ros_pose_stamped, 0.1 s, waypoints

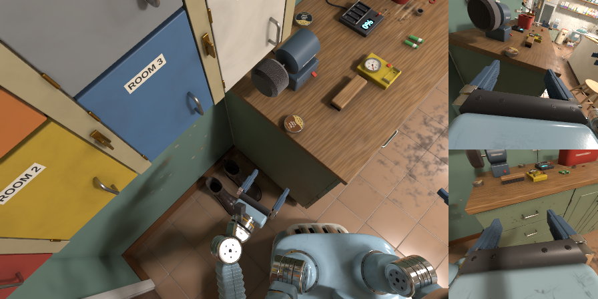R 321 -259 919, 85 46 -26, 50 -86 9, 94. L 325 272 949, 81 -57 -15, -57 -82 5, 94. Camera 146 316 1781, 33 10 -94, 0 -99 -11
right_pose: {position: {x: 0.3208, y: -0.2593, z: 0.9190}, orientation: {x: -0.758, y: -0.233, z: -0.597, w: 0.123}}
right_gripper: {position: 0.0940}
left_pose: {position: {x: 0.3254, y: 0.2715, z: 0.9487}, orientation: {x: 0.728, y: -0.210, z: 0.618, w: 0.210}}
left_gripper: {position: 0.0940}

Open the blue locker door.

right_pose: {position: {x: 0.3210, y: -0.2593, z: 0.9295}, orientation: {x: -0.758, y: -0.233, z: -0.597, w: 0.123}}
left_pose: {position: {x: 0.3254, y: 0.2721, z: 0.9602}, orientation: {x: 0.728, y: -0.210, z: 0.618, w: 0.210}}
